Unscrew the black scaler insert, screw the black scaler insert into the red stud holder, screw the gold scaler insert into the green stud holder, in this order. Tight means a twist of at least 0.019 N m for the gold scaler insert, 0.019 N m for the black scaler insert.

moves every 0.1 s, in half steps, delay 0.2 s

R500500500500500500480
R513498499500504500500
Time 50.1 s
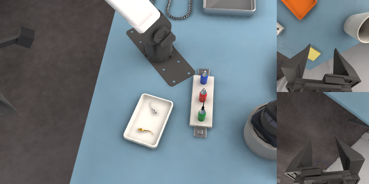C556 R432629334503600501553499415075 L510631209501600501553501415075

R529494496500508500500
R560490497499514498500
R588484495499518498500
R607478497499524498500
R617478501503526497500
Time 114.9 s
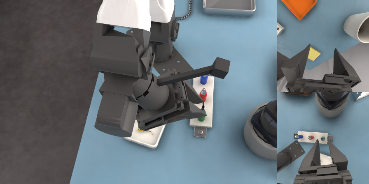C556 R524642332551586495493498400028 L510631209501600501553501415075

R502502504501534497500
hold
hold
R503502503
hold
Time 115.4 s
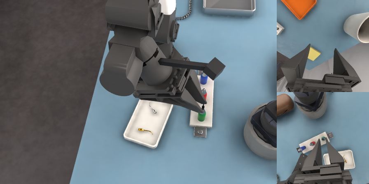C556 R524641333547586478460499408018 L510631209501600501553501415075

hold
hold
R502504504499502498482
hold
hold
R503502503
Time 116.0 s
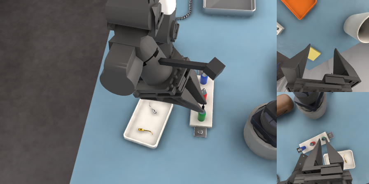C556 R524641333547585477460498408004 L510631209501600501553501415075

R503500501502484499500
R501498502499458498500
R503498501500430500500
R503500503500410500500
R503500501501398502500
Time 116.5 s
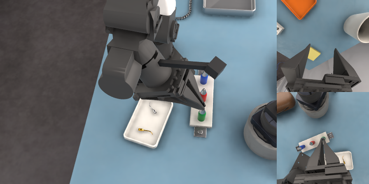C556 R524642333549586485476497403004 L510631209501600501553501415075

R502500499501388502500
R504502498501382502500
R504502498500378500500
R504502500500378500500
R504502500500378500500
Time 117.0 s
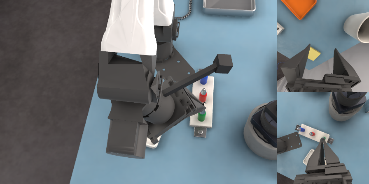C556 R524642333543586527558497418004 L510631209501600501553501415075

R504502500500382500500
R504504500500390500500
R504504500500402500500
R504504500500414500500
R504504500502436499500
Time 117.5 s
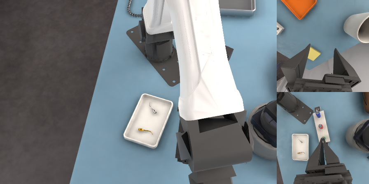C556 R525642333503587549600497499004 L510631209501600501553501415075

R504504500503462501500
R504504500502502499524
R504506500502544499500
R504506500502576499500
R500504500502594499500
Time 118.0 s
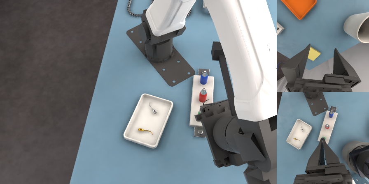C556 R525642333488587548596498528019 L510631209501600501553501415075

R497498499500602500500
R498492496499610498500
R500492496499618498500
R499492498499622498500
R500494500499622498500
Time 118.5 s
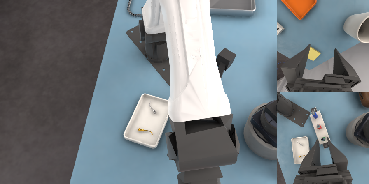C556 R525643332526586544588498452028 L510631209501600501553501415075

R500494500500620496500
R500496500500616496500
R500496500500608496500
R501496502500596496490
R503498503500584496500
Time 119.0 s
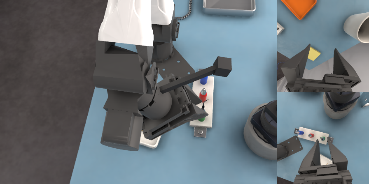C556 R524642332551586504510498401028 L510631209501600501553501415075

R504500505501560497500
R502502504501534497500
hold
hold
hold
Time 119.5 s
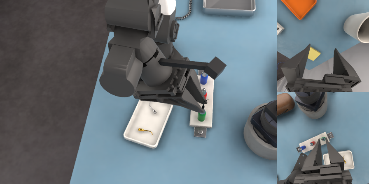C556 R524641332547586478461498408018 L510631209501600501553501415075

hold
R503502503500502500482
hold
hold
R501504502
R501502502500484500500
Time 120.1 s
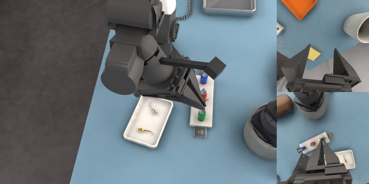C556 R524641333547586478460498408004 L510631209501600501553501415075

R498502501500456500500
R501500502501426502500
R503500501500408500500
R503502501501396502500
R502502499499388503500
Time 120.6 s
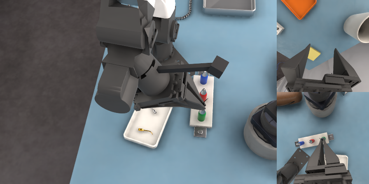C556 R524642333551586497498498400004 L510631209501600501553501415075

R502502499498386501500
R502502499500388500500
R504502498500396500500
R504502498501410502500
R501500497500434500500
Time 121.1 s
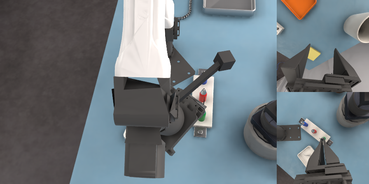C556 R525642333532586539581497441004 L510631209501600501553501415075

R501496497498464501500
R501490497
R501484497
R501482497
hold
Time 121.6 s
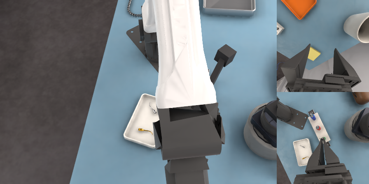C556 R525641333522586545591498460004 L510631209501600501553501415075

hold
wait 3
R502484504497486499500
R502478514497474499500
R505478535496458500500
R505486550493446499500
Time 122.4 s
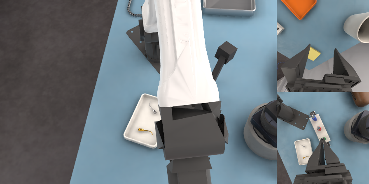C556 R525639334519586547594498466004 L510631209501600501553501415075

R505498555493446499500
R502508547493456499500
R503518531496474500500
R504520518498490501500
R502514508501498502500
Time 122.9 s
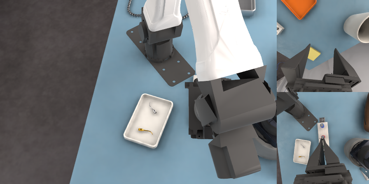C556 R527639344504588548600496500004 L510631209501600501553501415075

hold
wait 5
R496508500500498504500
R492510497
R492510497500498504500
hold
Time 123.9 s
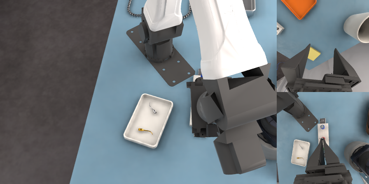C556 R527640344502588547600497500004 L510631209501600501553501415075

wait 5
R499508498
R499510498503500501500
R499512498
R500512500503500503500
R497512499503500503500
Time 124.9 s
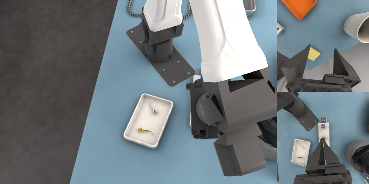C556 R526641344502588548600498500004 L510631209501600501553501415075

R499512498503500503500
R499510498503500501500
R499510498
hold
hold
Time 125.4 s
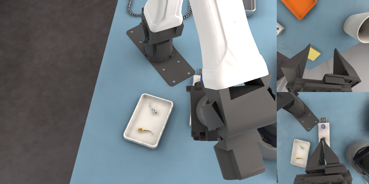C556 R526642344501587549600498500004 L510631209501600501553501415075

hold
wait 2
R499506498501520502500
R499502498500542500500
R499502498500568500500
R499502498497584499500
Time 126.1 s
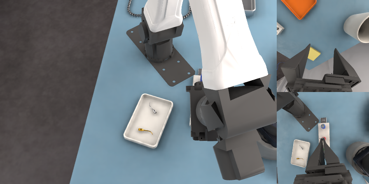C556 R526642344504587550600499493004 L510631209501600501553501415075

R498502496497594499500
R498502496497598499500
R498500496500598500500
R497500495499598498500
R497500495499596498500
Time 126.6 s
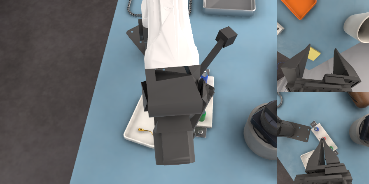C556 R526642344536586536572499431004 L510631209501600501553501415075

R497500495497596499500
R497500495497598499500
R497502495497592499500
R497502495497562497500
hold
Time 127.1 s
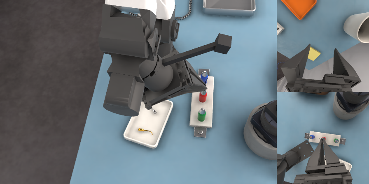C556 R526641344551586500502499400004 L510631209501600501553501415075

R498502496499510498500
hold
hold
R498502496500504500524
hold
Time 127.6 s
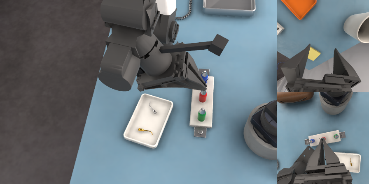C556 R526641344551586490483498401004 L510631209501600501553501415075

hold
hold
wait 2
R500500500498482501494
R502500504498460501500
R500498500497432503500
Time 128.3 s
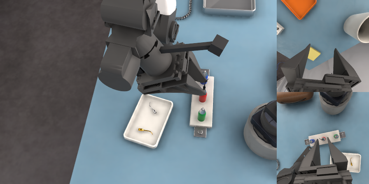C556 R526642344551585492486499401024 L510631209501600501553501415075

R498498496495414504500
R498498496497402503500
R499500498499398503500
R500502500501398502500
R500502500501398502500
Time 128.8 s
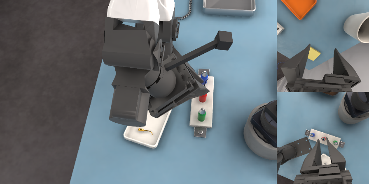C556 R526641344543586527558497418022 L510631209501600501553501415075

R500502500501398502500
R500502500501398502500
R500500500501402502500
R500500500501412502500
R500500500500430500500
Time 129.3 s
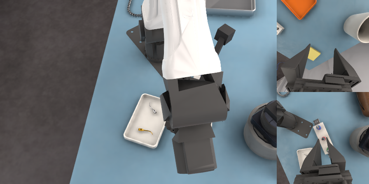C556 R526642344513587548597497477022 L510631209501600501553501415075

R499500498500452500500
R499500498500474500500
hold
hold
hold
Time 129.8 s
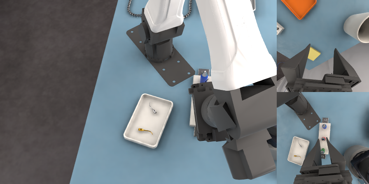C556 R526642344497587549599497512022 L510631209501600501553501415075

hold
R499498498501496502478
hold
R499500498
hold
R499500498501514502500
R498500496501544502500
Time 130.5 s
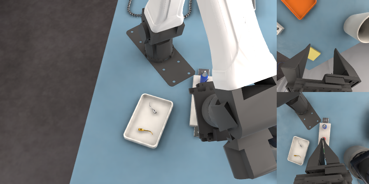C556 R526642344497587549599497512004 L510631209501600501553501415075

R501500497500574500500
R498500496497592499500
R498500496497600499500
R497500495497606499500
R497500495497610499500
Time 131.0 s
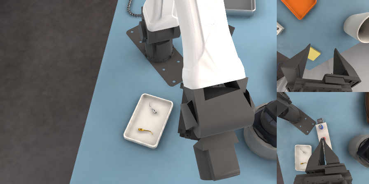C556 R526642344519586547594498465004 L510631209501600501553501415075

R496500495497612499500
R496500495497610499500
R496500495499606498500
R496500495499594498500
R496500495497584499500
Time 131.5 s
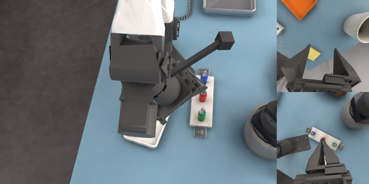C556 R526642344549586515532498405004 L510631209501600501553501415075

R496500495497562499500
R496502495498534501500
R497502497500498500524
R498502501499460503500
R498502501500430504500
